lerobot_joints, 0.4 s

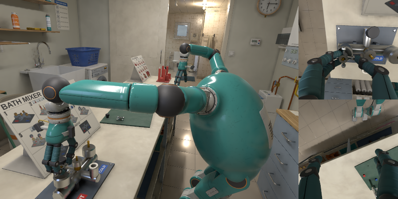R joints 138 93 -81 130 123 -97 -20, 345 -238 201, 0 -1 -100, 4 100 -1, 126, tips 0 -75 146, 12 74 147, -12 74 147. L joints 113 124 -96 73 -77 91 -99, 305 718 121, -2 4 -100, 32 -95 -5, 29, tips 0 23 145, 12 -23 146, -12 -22 146. Torso joints 400. Base. Camera -151 974 501, 50 -80 -33, -84 -54 5
{"right_j1.pos": 138.1, "right_j2.pos": 93.1, "right_j3.pos": -80.7, "right_j4.pos": 130.1, "right_j5.pos": 123.0, "right_j6.pos": -96.6, "right_j7.pos": -19.7, "right_grip.pos": 100, "right_thumb_x.pos": 0.0, "right_thumb_y.pos": -74.9, "right_thumb_z.pos": 145.6, "right_index_x.pos": 11.5, "right_index_y.pos": 73.6, "right_index_z.pos": 146.7, "right_middle_x.pos": -11.5, "right_middle_y.pos": 73.6, "right_middle_z.pos": 146.7, "left_j1.pos": 113.5, "left_j2.pos": 123.7, "left_j3.pos": -95.8, "left_j4.pos": 72.7, "left_j5.pos": -76.9, "left_j6.pos": 91.3, "left_j7.pos": -98.8, "left_grip.pos": 23, "left_thumb_x.pos": 0.0, "left_thumb_y.pos": 22.8, "left_thumb_z.pos": 145.4, "left_index_x.pos": 11.5, "left_index_y.pos": -23.4, "left_index_z.pos": 145.9, "left_middle_x.pos": -11.5, "left_middle_y.pos": -22.4, "left_middle_z.pos": 146.3, "t1.pos": 399.6, "forward.pos": 0.0, "left.pos": 0.0, "turn_left.pos": 0.0}

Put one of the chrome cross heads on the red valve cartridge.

{"right_j1.pos": 138.1, "right_j2.pos": 93.1, "right_j3.pos": -80.7, "right_j4.pos": 130.1, "right_j5.pos": 123.0, "right_j6.pos": -96.6, "right_j7.pos": -19.8, "right_grip.pos": 100, "right_thumb_x.pos": 0.0, "right_thumb_y.pos": -74.9, "right_thumb_z.pos": 145.6, "right_index_x.pos": 11.5, "right_index_y.pos": 73.6, "right_index_z.pos": 146.8, "right_middle_x.pos": -11.5, "right_middle_y.pos": 73.6, "right_middle_z.pos": 146.8, "left_j1.pos": 113.0, "left_j2.pos": 123.7, "left_j3.pos": -96.8, "left_j4.pos": 73.2, "left_j5.pos": -76.2, "left_j6.pos": 90.1, "left_j7.pos": -98.7, "left_grip.pos": 11, "left_thumb_x.pos": 0.0, "left_thumb_y.pos": 12.6, "left_thumb_z.pos": 142.1, "left_index_x.pos": 11.5, "left_index_y.pos": -14.4, "left_index_z.pos": 143.7, "left_middle_x.pos": -11.5, "left_middle_y.pos": -13.2, "left_middle_z.pos": 143.7, "t1.pos": 399.6, "forward.pos": 0.1, "left.pos": -0.2, "turn_left.pos": 0.0}
